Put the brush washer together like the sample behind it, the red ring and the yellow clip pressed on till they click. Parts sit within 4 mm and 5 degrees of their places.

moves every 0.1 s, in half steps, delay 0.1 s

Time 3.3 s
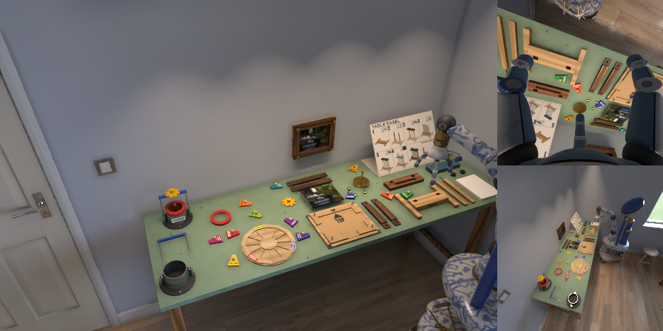C534 R690760606500600500401500487142t500418647i571541647m429541647e739738555

hold
R500498500
R500492500e500492500
R500484500e500482500
R500474500e501474499
R500468500e500466500
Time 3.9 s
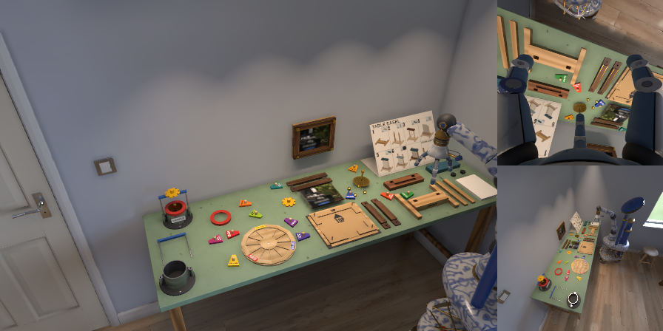C534 R690758606500600500401500487142t500418647i571541647m429541647e739737555

R500462500e500462500
R500454500e497460503
R500448500e494460505
R501450501e497460503
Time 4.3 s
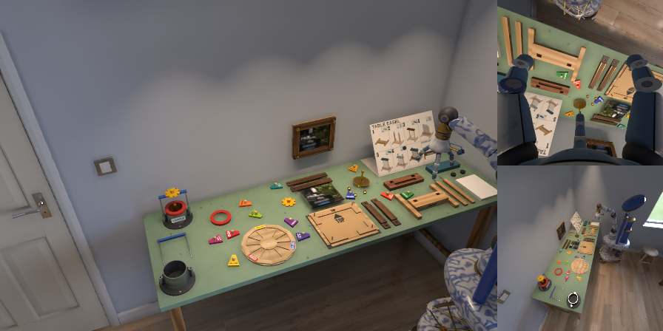C534 R690750606500600500401500487142t500418647i571541647m429541647e739729556

R500454500e499460501
R500458500e500460500
R500462500e503458497
R500460500e501458499
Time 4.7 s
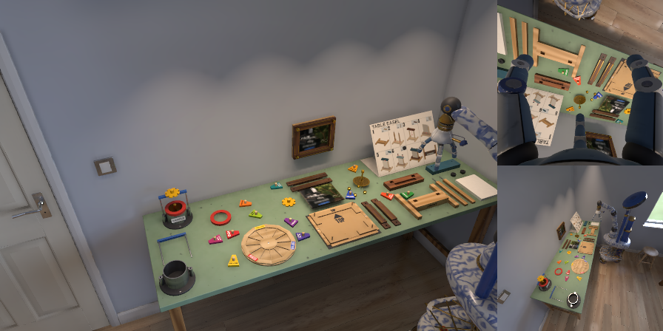C534 R690739606500600500401500487142t500418647i571541647m429541647e738720556

R500458500e501458499
R500458500e500458500
R500456500e500458500
R500458500e501458499
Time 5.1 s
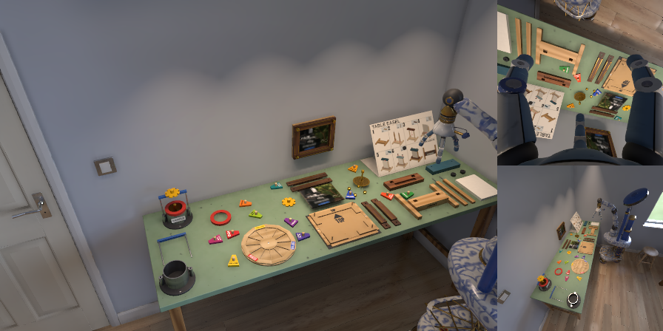C534 R690730606500600500401500487142t500418647i571541647m429541647e738710556

R500458500e500458500
R500458500e501458499
R500458500e501458499
R503460500e501458499
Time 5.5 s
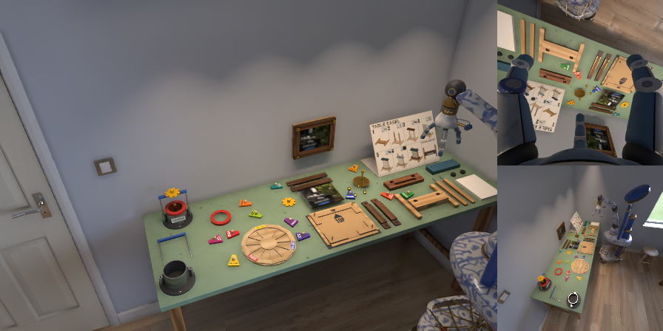C534 R690721606500600500401500487142t500418647i571541647m429541647e738701556

R501458501e500460500
R500458500e500458500
R500460500e501458499
R500458500e500460500
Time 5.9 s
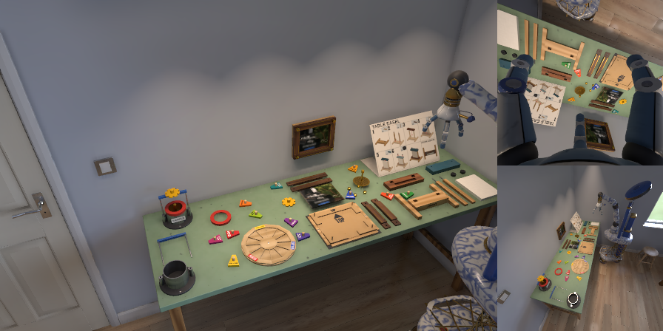C534 R690712606500600500401500487142t500418647i571541647m429541647e738692556

R500458500e500460500
R500460500e500460500
R500462500e501460499
R500460500e500460500
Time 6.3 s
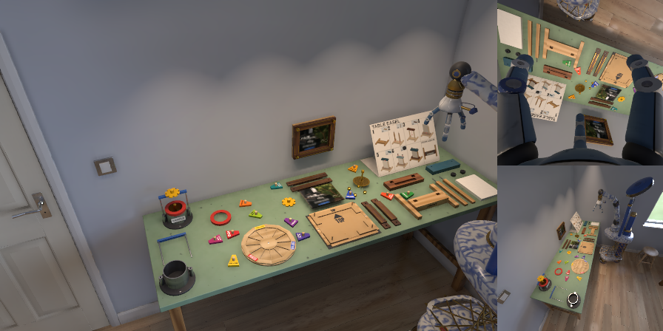C534 R690704606500600500401500487142t500418647i571541647m429541647e739683556

R500458500e500460500
R500458500e500460500
R500460500e501458499
R500460500e501458499
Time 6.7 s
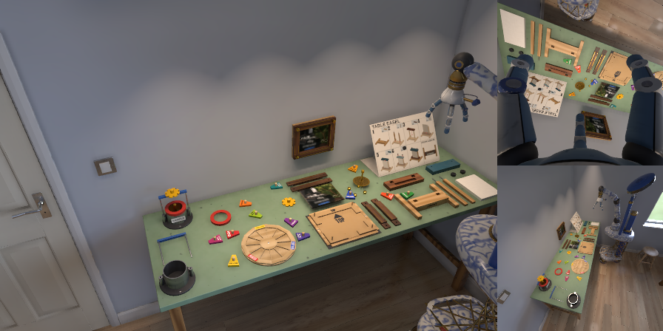C534 R690694606500600500401500487142t500418647i571541647m429541647e738674556

R501464499e503458497
R501470499e506458495
R500476500e504466496
R500484500e500480497
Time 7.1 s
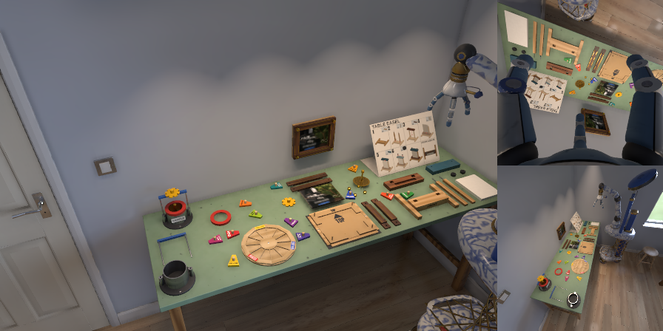C534 R690686606500600500401500487142t500418647i571541647m429541647e739665555

Re500494500
hold
R501498501
hold
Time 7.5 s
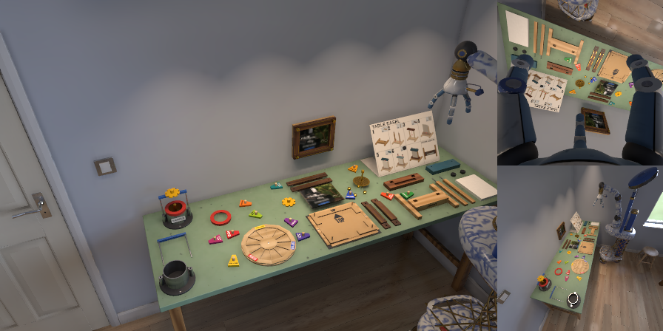C534 R690684606500600500401500487142t500418647i571541647m429541647e740662555

hold
hold
B504504503
B512510509
B521518515
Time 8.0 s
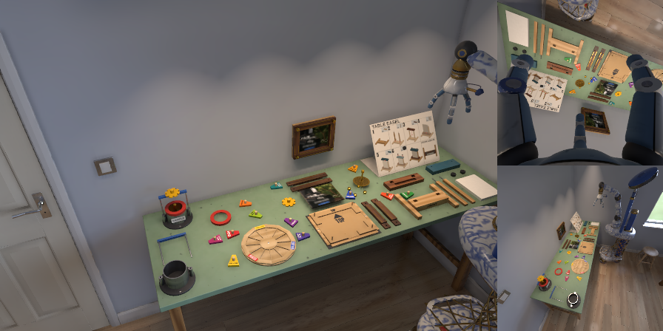C534 R690684606500600500401500487142t500418647i571541647m429541647e739662556

B528526521
B533532526
B537535529
B540537531
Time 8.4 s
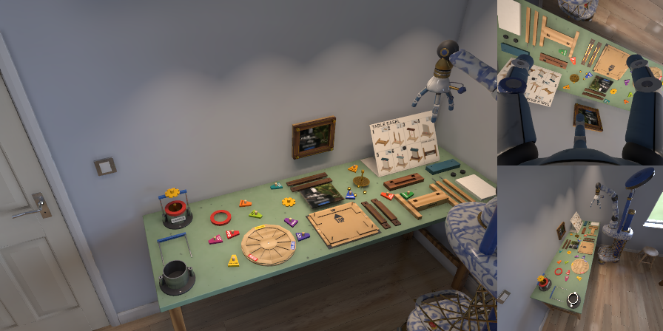C534 R672684612500600500402500481142t500418647i571541647m429541647e725662564

B541537532
B539536530
B535532526
B529527523
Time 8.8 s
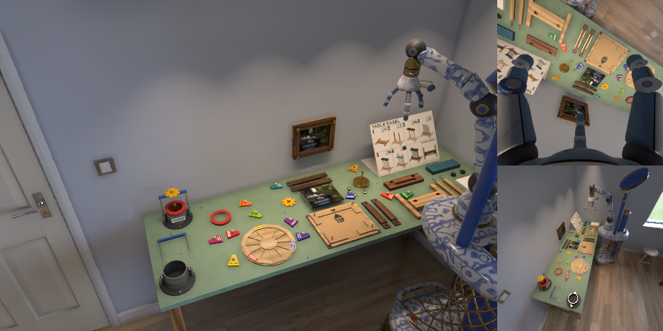C534 R645684619500600500404500472142t500418647i571541647m429541647e703662576

B522521518
B514513511
B506505504
hold
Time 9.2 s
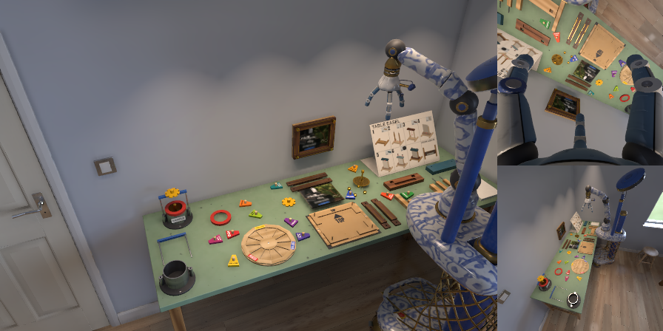C534 R629684621500600500406500466142t500418647i571541647m429541647e689662582

hold
hold
hold
hold
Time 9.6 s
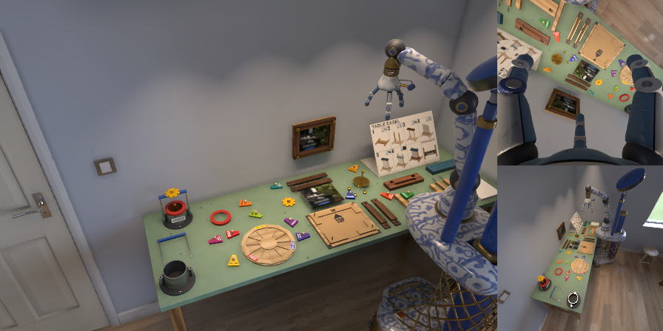C534 R630684621500600500406500466142t500418647i571541647m429541647e689662582

hold
hold
R501524513500502500500t500503500i498499500m502499500
R502550528500504500500t500508500i493496500m507496500
R501572542500504500500t500512500i490494500m510494500
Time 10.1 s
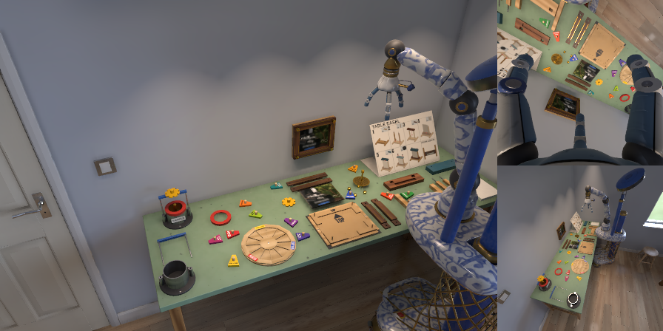C534 R630686622500600500406500467142t500419647i570541647m430541647e689662582

R503588552500506500500t500511500i491495500m509495500
R504598557500508500500t500508500i491495500m509495500
R502602558501508501500t500506500i491495500m509495500
R504604560501508501500t500505500i491495500m509495500
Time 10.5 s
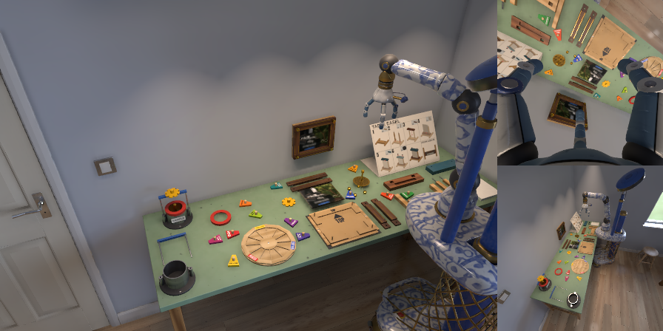C534 R630705633500600499404500471120t500432647i559534647m441534647e691662583

R504604560501508501500t500505500i491495500m509495500
R502604561503508500500t500506500i491495500m509495500
R501604559503506500500t500507500i491494500m509494500
R502602558501506501500t500508500i490494500m510494500
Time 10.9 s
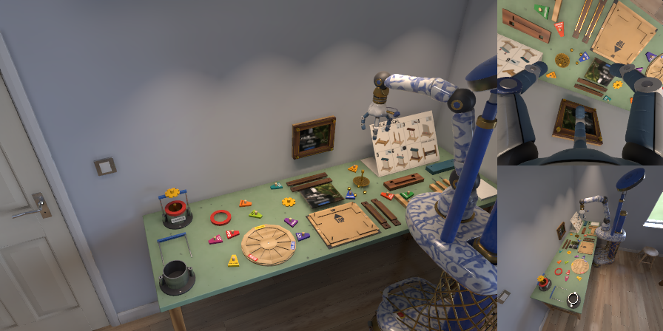C534 R631728646500600499403500477099t500439647i548528647m452528647e689663588

R504604560501508501500t500508500i490494500m510494500
R502604561501508501500t500508500i490494500m510494500
R502604561501508499500t500508500i489494500m511494500
R502604561501508499500t500509500i489494500m511494500
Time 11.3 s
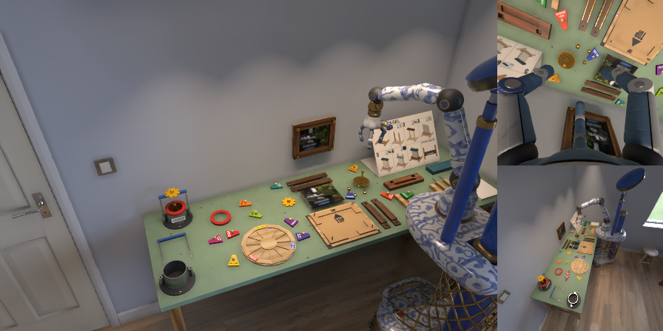C534 R632752659500600499402500482075t500449647i537521647m463521647e683668599

R502604561501508501500t500512499i489494499m511494499
R502604558501508501500t500512499i489493499m511494499
R502602558501506501500t500512500i495497500m505497500
R501592548503506500500t500512500i496498500m504498500
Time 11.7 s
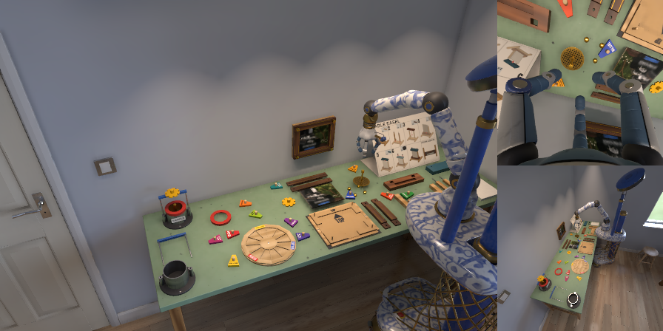C534 R633775672500600499401500488047t500462646i524514647m476514647e676677612

R502580534t500511500i497498500m504498500
R499566520501502501500t500503499i494497498m506497498
R498552510t500515493i477487488m522487488
R500528503t500504500i499500500m501500500
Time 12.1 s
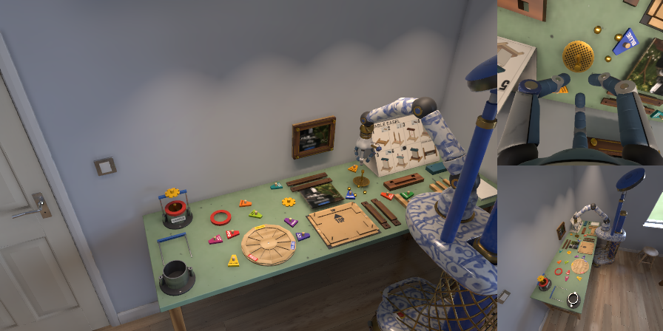C534 R633793679500600499400500491031t500474646i519511646m481511646e672687622

Rt500501502
Rt500496503i509505505m491505505
Rt500499501i505503502m495503502
R500502500
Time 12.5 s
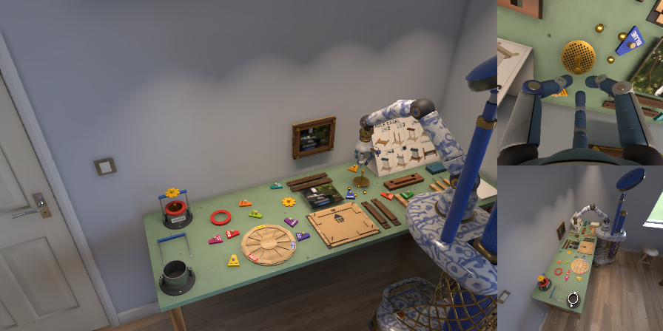C534 R633796680500600499400500491024t500478646i516510646m484510646e671689623

R507516496503500500500i502501501
R513530493
R511532495
R507530496
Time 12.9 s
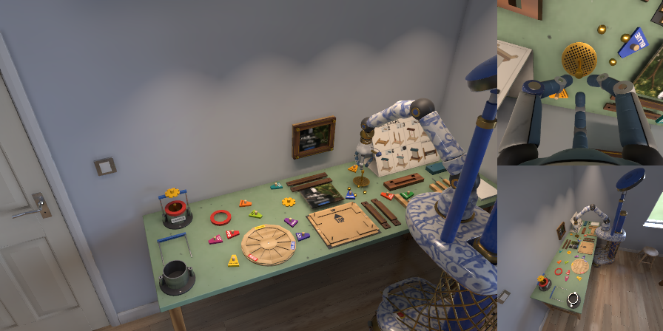C534 R634799679500600500400500491027t500478646i518511646m482511646e671689624

R503526497e490512504
R501524499e490512504
R500516500e493508504
hold
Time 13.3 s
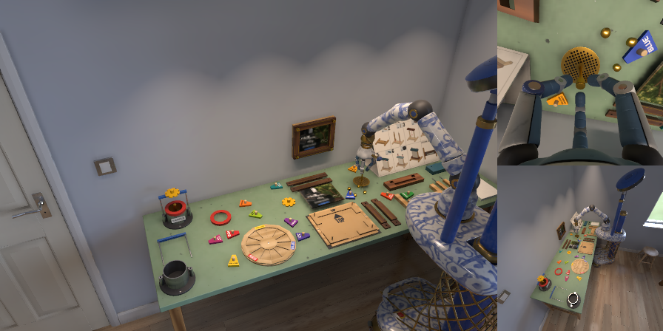C534 R636806678500600501400500491027t500478646i519511647m482511646e670691625

hold
hold
Rt500504501i495497500m503498501
hold
Rt500505500m504497500
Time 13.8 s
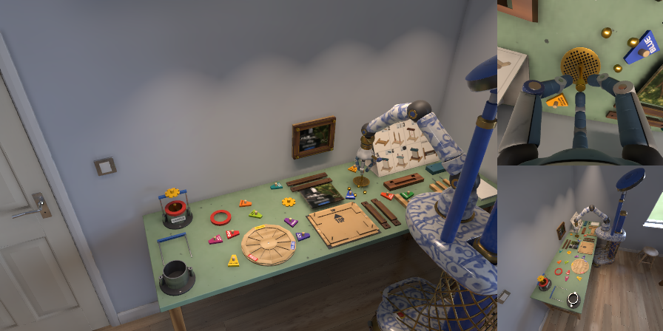C534 R636807679500600501400500491026t500479646i518511647m482511646e670692625

Rt500506500i495497500m505497500
Rt500506500i495497500m505497500
Rt500505500i495497500m505497500
Rt500502499i498498499m502499499
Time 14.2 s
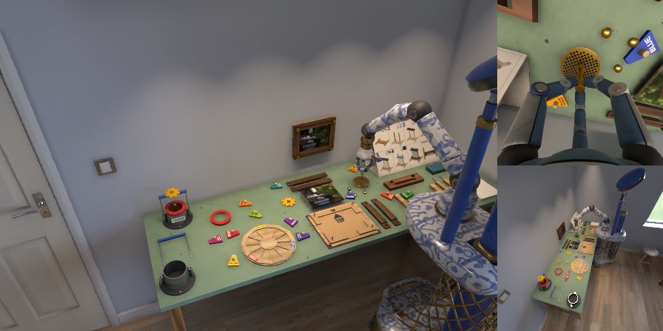C534 R636807679500600501400500491015t500485647i513508647m487508647e670692625

Rt500509495i488493492m511493493
R500500500t500517490i479487485m520488486
Rt500522487i473484479m526485480
R500486500t500519489i477486483m523487484
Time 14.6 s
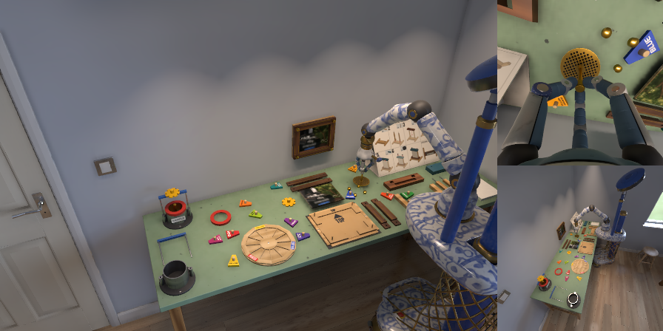C534 R636807679500600501400500491010t500487647i511507647m488506646e670692625

R500462500t500515492i481489487m518490488
R496444487500504500500i481489488
R487438468500508500500i480488487m519490488
R475448441500512500500t500518490i478486484m522488485
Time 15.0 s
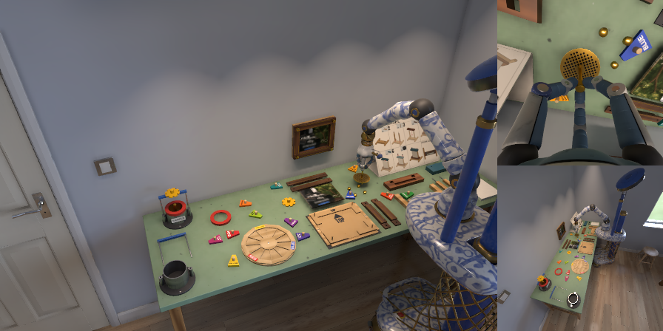C534 R635800678500600501400500492010t500487646i511507646m489506646e671688622

R463466417500516500500t500520489i475485482m524487483
R456478401499518499500t500521488i474485481m525486482
R454482398497520500500
R454484398499522501500t500520488
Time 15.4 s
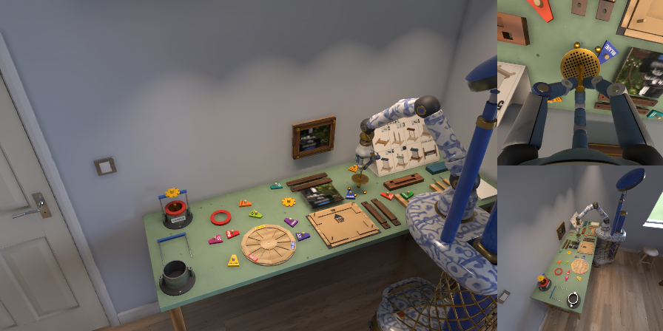C534 R628791661500600501400500504009t500488646i511507646m489506646e670679610

R455484397500522500500
R455484397499520499500
R455484397499520499500
R455484397497520500500
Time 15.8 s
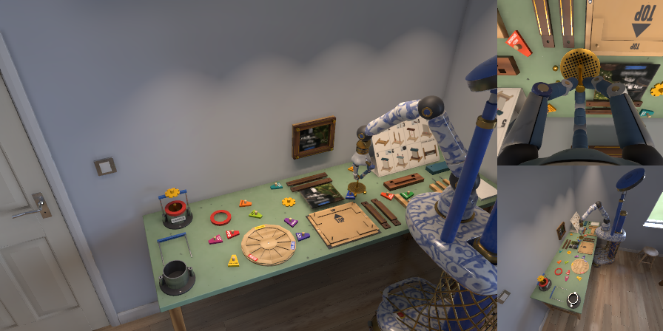C534 R617788638500600501402500520009t500488646i511507646m489506646e667674597

R455482397499520501500
R457484398500520500500
R454484398500522500500
R455484402497520500500
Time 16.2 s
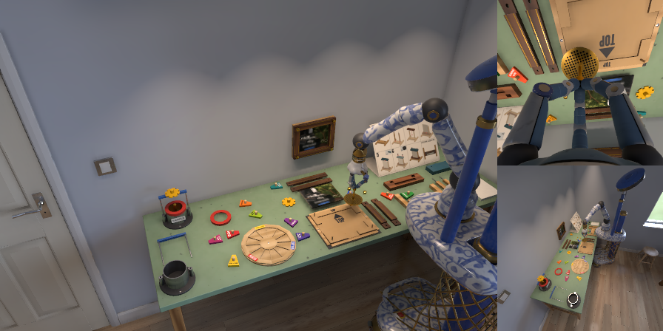C534 R607784616500600501406500535000t500493643i505503643m494503643e666671586

R458484405497518500500
R466488420499516501500t500498503i501500503m499501503
R474492440500514500500
R486494464t500500503m500501503
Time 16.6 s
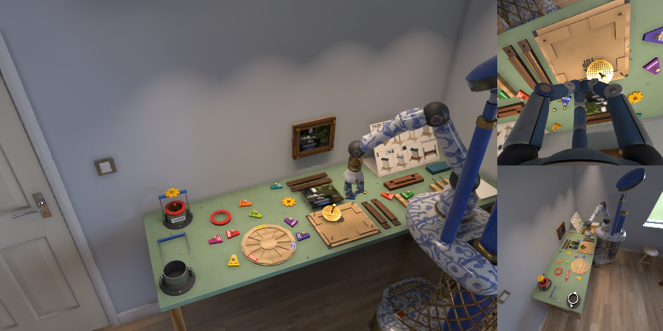C534 R598781595500600501412500548000t500493644i505503644m494503644e663671578

R493496487499502501500t500504501i497498501m503499501
Rt500505500m504498500
Rt500508495i490494494m510495494
R500500500t500506497i492495496m507496496
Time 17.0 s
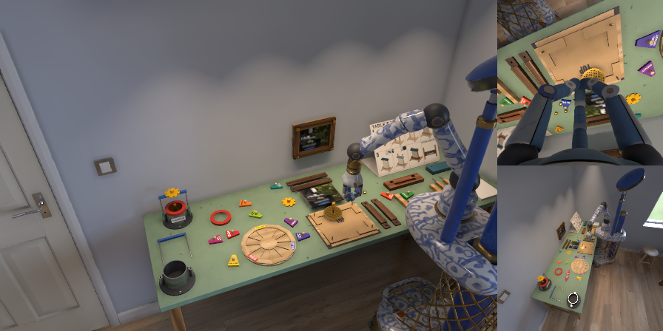C534 R596780591500600501414500551000t500492648i507504648m493504647e662672577

hold
R500500503
R491508514501500499500t500502498i497498497m503499498
R479516528506500497500t500493499i506503498m495503499
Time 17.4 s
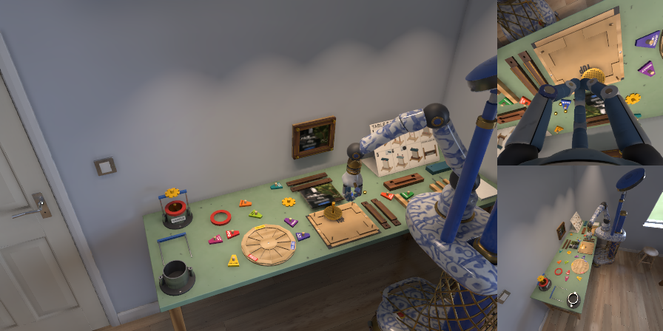C534 R596781591500600501414500551000t500493647i506504648m493503647e662672577

R468524539507500496500t500487499i512506498m489507499
R463530546507500496500t500487500i512507500m489507500
R460532551509500497500
R462530550510500496500
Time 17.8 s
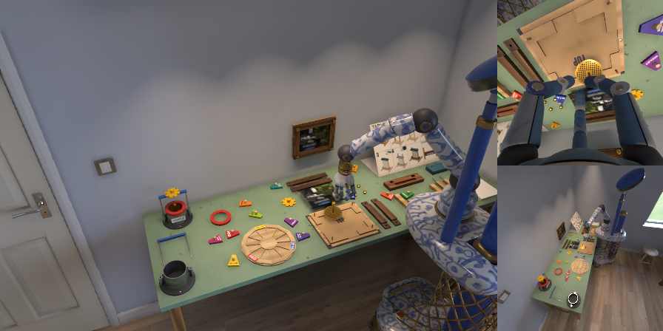C534 R589786600503600506414500551022t500480647i516509646m484509646e654678579

R468524541507500496500
R475520532506500497500
R487510518
R496502504
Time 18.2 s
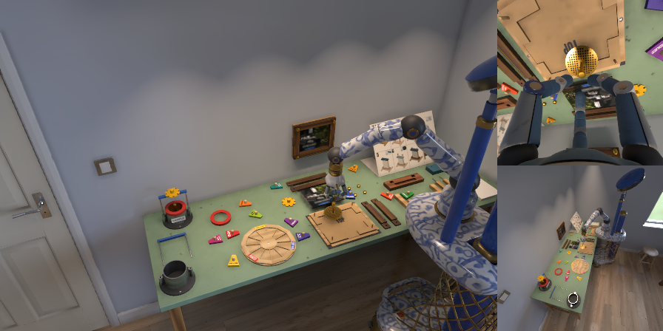C534 R582792609507599510414501551027t500478647i519511647m482511647e645686582

hold
hold
R500520500503500500500
R500540500506500500500
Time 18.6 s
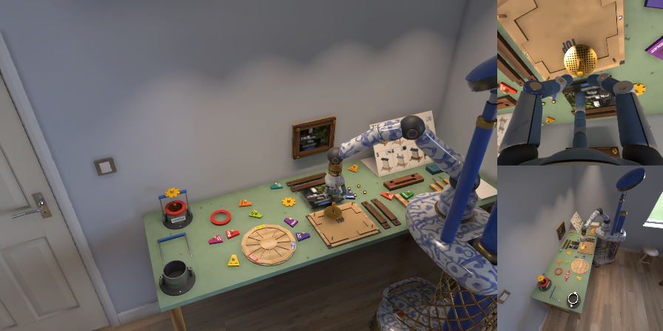C534 R582792609506599511414500551027t500478647i519511647m482511647e645686582

R501540501
R503532503
R503528503501500501500
R503526503
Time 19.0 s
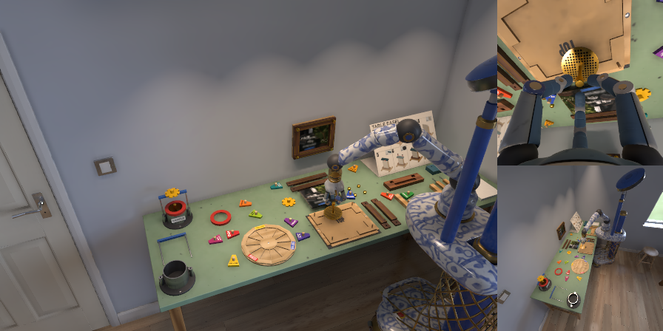C534 R582800609506599513414499551027t500478647i519511647m482511647e642690582

R501516501
hold
hold
hold
Rt500506500i495497500m505497500
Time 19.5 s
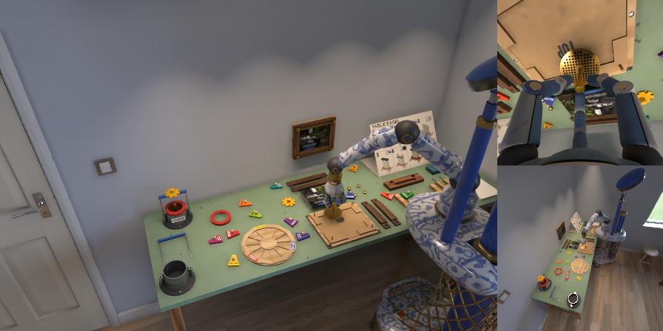C534 R583803610506599514414498551027t500478647i519511647m482511647e641691582

hold
Rt500506500i495497500
Rt500506500i495497500m505497500
Rt500505500i495497500m505497500
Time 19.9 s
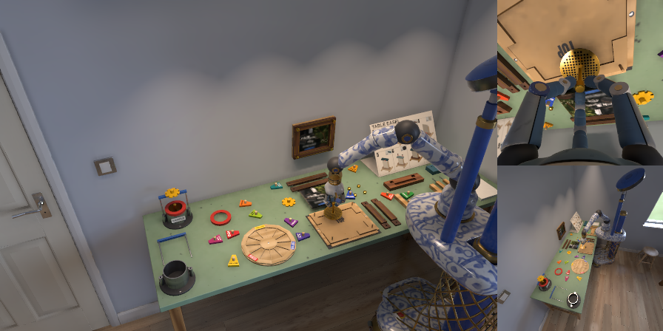C534 R583803610506599514414498551016t500485647i514508647m486508647e641691582

Rt500501500i495497500m501499500
Rt500505498i495497497m506497497
Rt500513493i485491490m516491490
Rt500517490i481489486m521488486
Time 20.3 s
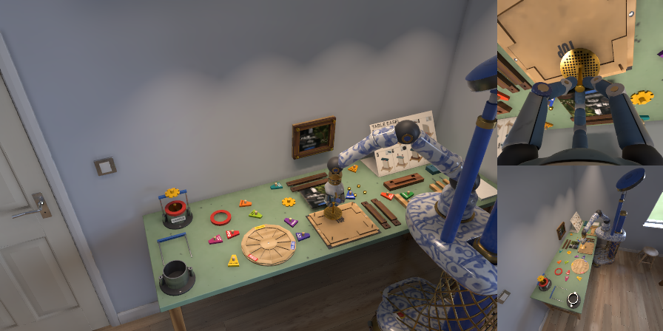C534 R583803610506599514414498551012t500486647i511507647m487507647e641691582

Rt500516491
R500484500i482490488
R501458499
R509436489499496501500
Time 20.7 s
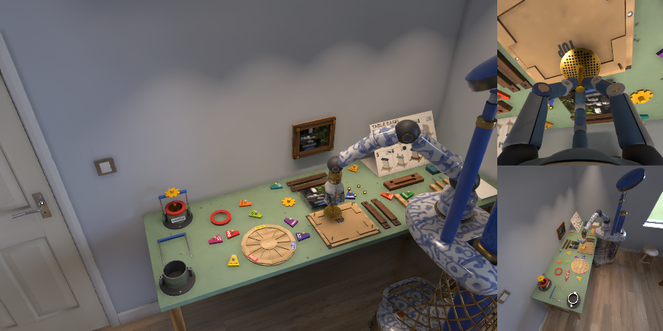C534 R582801610506599514414498551010t500488646i510506646m488507647e641691582

R522428471494488503500i481489487m521487486
R538432450489480502500t500518490i478488485m523486484
R553444431484474504500t500520488i476486482m525484481
R552458429484474504500i475486481m526484480
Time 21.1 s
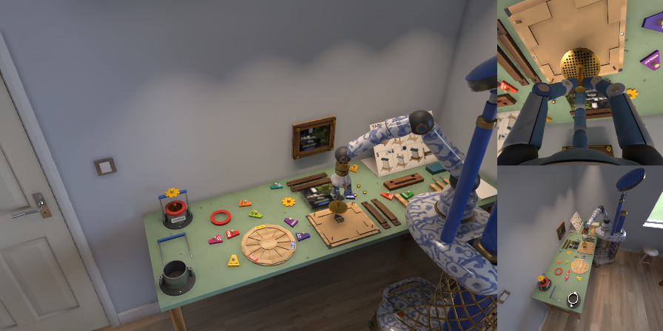C534 R588786601502600508409498541009t500488646i510506646m488507647e651680580

R541468445486478502500
R525480465490486501500
hold
R502498496
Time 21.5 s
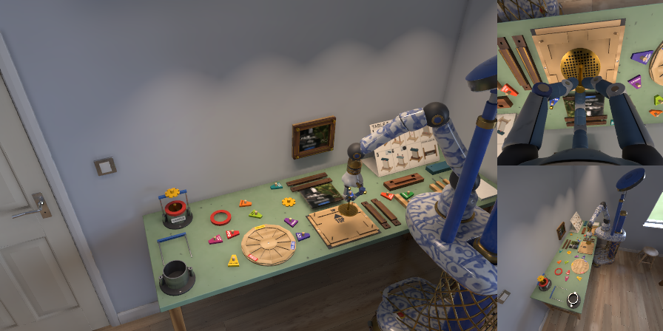C534 R596780591499600500404499528009t500488646i510506646m488507646e663672579

hold
R500500500
hold
B500502500
B500505500
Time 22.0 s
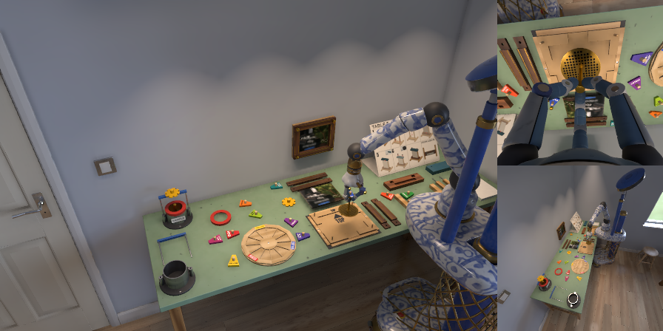C534 R596781591499600500404499528009t500488646i510506646m488507646e663672579

B500509500
B500511500
B500513500
B500516500
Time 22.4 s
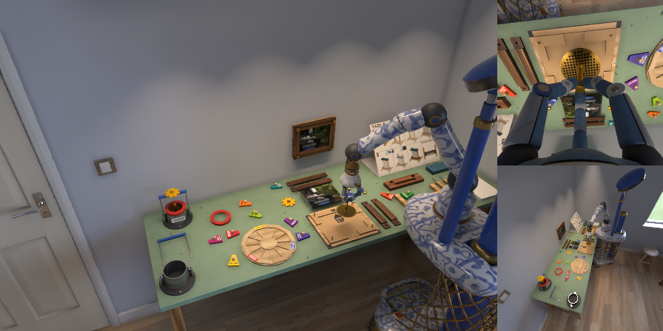C534 R593781589499600500404499528009t500488646i510506646m488507646e660672578

B500519500
B500521500
B500523500
B500526500
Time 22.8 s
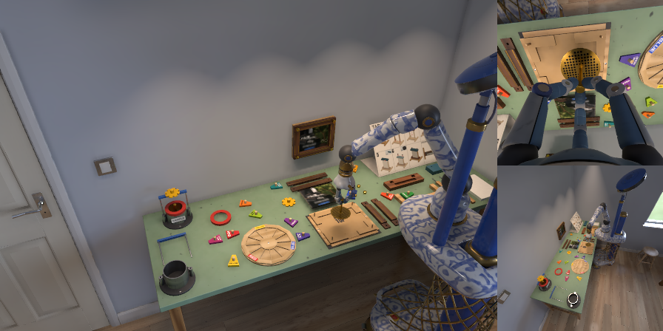C534 R585781587499600500404499528009t500488646i510506646m488507646e652672575

B500528500
B500531500
B500533500
B500534499
